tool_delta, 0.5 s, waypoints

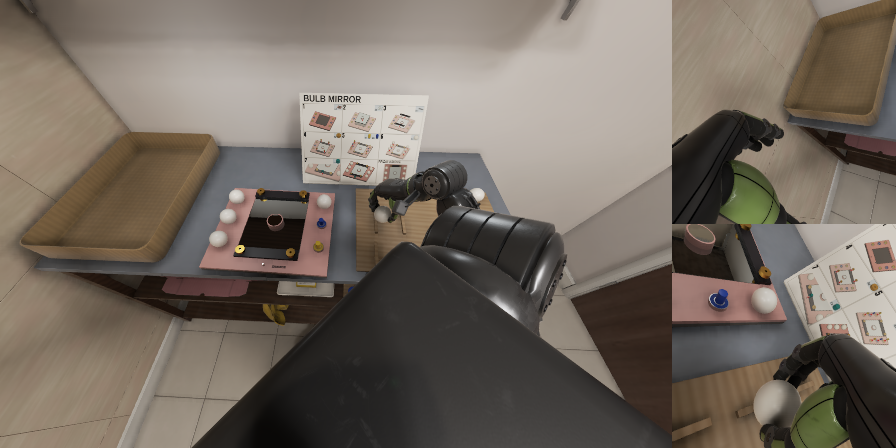R 136 511 396, 0 100 0, -65 0 76, 41, tips 15 18 124, 24 74 125, 6 74 125, -10 42 56, -22 42 51. L -489 170 41, 0 100 0, 70 0 -72, 96, tips 15 12 123, 21 -106 124, 4 -106 125, -13 -107 122, -28 -104 102. Base. Head -44 55. Camera 620, 0 82 57, 100 0 0

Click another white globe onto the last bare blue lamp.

R610619517499500500485t501522495i499490498m500489497r500500500l500500500 L500499500500500500500 E501500
